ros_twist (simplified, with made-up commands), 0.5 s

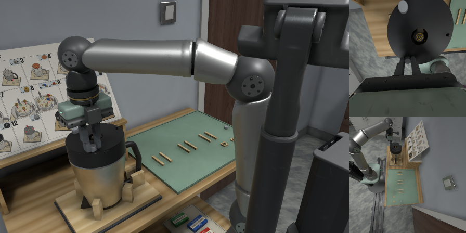R 330 290 256, 0 0 -100, 3 -100 0, 17. Base. Camera -242 484 620, 70 -56 -45, -62 -78 0

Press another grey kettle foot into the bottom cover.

twist: {linear: {x: 0.000, y: 0.000, z: 0.002}, angular: {x: 0.00, y: 0.00, z: 0.00}}
gripper: {position: 0.029}
cmd_vel: {linear: {x: 0.000, y: 0.000}, angular: {z: 0.000}}
